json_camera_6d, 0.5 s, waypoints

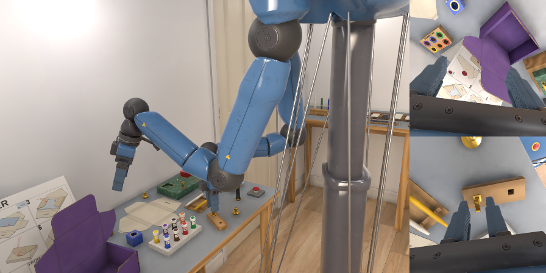R 31 270 1278, 7 95 30, 40 25 -88, 28. L -260 132 1013, -27 93 26, 9 29 -95, 94. Base. Camera 697, -7 -95 -30
{"right": {"position": [0.031, 0.270, 1.278], "rotation": [0.915, -0.178, 0.361, 0.397, 0.247, -0.884], "gripper": 0.028}, "left": {"position": [-0.260, 0.132, 1.013], "rotation": [0.958, 0.237, 0.158, 0.086, 0.290, -0.953], "gripper": 0.094}, "base": [0.000, 0.000, 0.000]}

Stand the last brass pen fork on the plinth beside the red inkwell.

{"right": {"position": [0.032, 0.289, 1.284], "rotation": [0.921, -0.174, 0.349, 0.384, 0.255, -0.887], "gripper": 0.028}, "left": {"position": [-0.260, 0.132, 1.013], "rotation": [0.958, 0.237, 0.159, 0.086, 0.290, -0.953], "gripper": 0.094}, "base": [0.000, 0.000, 0.000]}
